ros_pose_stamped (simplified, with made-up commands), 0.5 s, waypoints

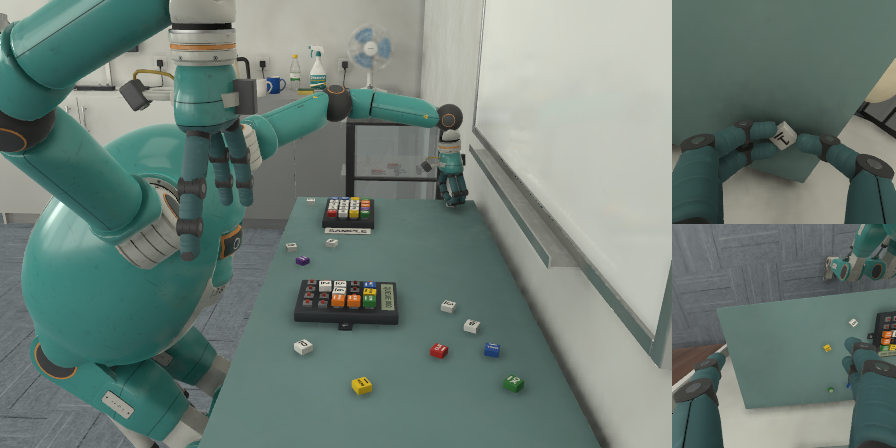R 312 -540 317, 0 0 -100, 0 100 0, 126, tips 0 -75 146, 12 74 147, -12 74 147. L 631 480 8, 10 1 -100, -38 93 -3, 18, tips 0 20 129, 12 -15 131, -12 -15 131. Base. Camera 494 -1075 512, -11 93 -35, 99 12 0
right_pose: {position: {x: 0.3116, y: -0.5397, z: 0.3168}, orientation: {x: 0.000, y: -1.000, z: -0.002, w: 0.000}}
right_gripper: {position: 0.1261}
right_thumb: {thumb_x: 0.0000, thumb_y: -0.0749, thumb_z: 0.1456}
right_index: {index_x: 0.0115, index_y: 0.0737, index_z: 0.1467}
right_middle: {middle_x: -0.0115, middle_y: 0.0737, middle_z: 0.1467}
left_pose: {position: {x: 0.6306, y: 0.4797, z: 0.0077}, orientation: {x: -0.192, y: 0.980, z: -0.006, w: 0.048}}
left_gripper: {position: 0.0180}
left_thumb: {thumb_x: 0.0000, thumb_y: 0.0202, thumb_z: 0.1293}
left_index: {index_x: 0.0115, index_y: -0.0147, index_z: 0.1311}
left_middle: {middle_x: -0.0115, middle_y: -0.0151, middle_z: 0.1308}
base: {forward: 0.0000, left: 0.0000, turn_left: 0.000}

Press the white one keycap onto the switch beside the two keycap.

right_index: {index_x: 0.0115, index_y: 0.0736, index_z: 0.1468}
right_middle: {middle_x: -0.0115, middle_y: 0.0736, middle_z: 0.1468}
left_pose: {position: {x: 0.6060, y: 0.4270, z: 0.0598}, orientation: {x: -0.136, y: 0.991, z: -0.003, w: 0.008}}
left_gripper: {position: 0.0033}
left_thumb: {thumb_x: 0.0000, thumb_y: 0.0157, thumb_z: 0.1268}
left_index: {index_x: 0.0115, index_y: -0.0113, index_z: 0.1285}
left_middle: {middle_x: -0.0115, middle_y: -0.0111, middle_z: 0.1288}
base: {forward: 0.0000, left: 0.0001, turn_left: 0.000}
